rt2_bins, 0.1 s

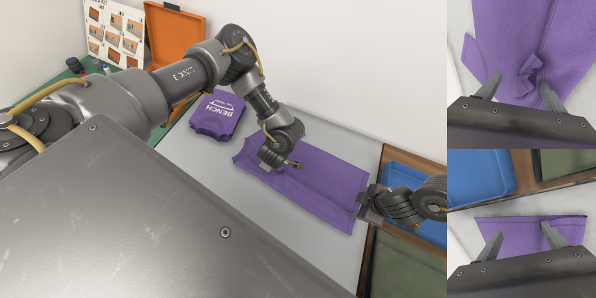R 531 -221 42, 34 4 -94, -93 -11 -34, 80. L 507 103 39, 45 5 -89, -89 3 -45, 80. Base. Camera 105 40 711, 42 31 -86, 59 -81 0

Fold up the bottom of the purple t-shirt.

0 133 129 132 128 128 128 69 124 128 128 128 128 128 70 128 128 128
